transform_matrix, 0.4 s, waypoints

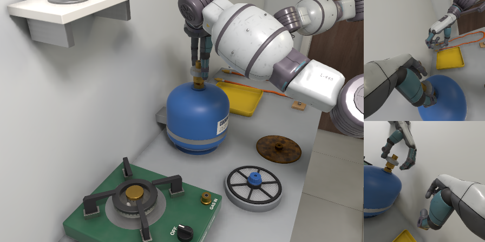R 840 -83 227, 49 20 -85, 78 32 53, 23, tips 24 28 133, 25 88 135, 8 54 93. L 882 141 279, 0 0 -100, -37 93 0, 69, tips 31 -9 153, 34 -98 155, 9 -98 155. Base. Camera 641 1060 700, 26 -79 -55, -95 -31 1
right matrix: -0.377 0.784 0.493 0.840 0.926 0.320 0.198 -0.083 -0.002 0.531 -0.847 0.227; gripper: 0.023; thumb: 0.024 0.028 0.133; index: 0.025 0.088 0.135; middle: 0.008 0.054 0.093
left matrix: -0.929 -0.370 0.001 0.882 -0.370 0.929 -0.004 0.141 0.001 -0.004 -1.000 0.279; gripper: 0.069; thumb: 0.031 -0.009 0.153; index: 0.034 -0.098 0.155; middle: 0.009 -0.098 0.155
base: 0.000 0.000 0.000

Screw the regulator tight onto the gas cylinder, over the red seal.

right matrix: -0.379 0.785 0.490 0.841 0.925 0.323 0.198 -0.084 -0.003 0.529 -0.849 0.226; thumb: 0.024 0.027 0.132; middle: 0.009 0.054 0.093
left matrix: -0.931 -0.365 0.002 0.885 -0.365 0.931 -0.003 0.142 -0.001 -0.004 -1.000 0.279; gripper: 0.055; thumb: 0.016 -0.016 0.153
